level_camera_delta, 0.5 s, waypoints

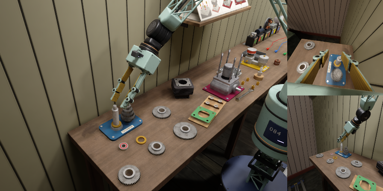R -99 574 787, -49 74 -45, -67 0 74, 58. Base. Camera 1680, 0 57 82, 100 -1 0

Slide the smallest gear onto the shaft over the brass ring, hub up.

R638585405502500498503 B500500500
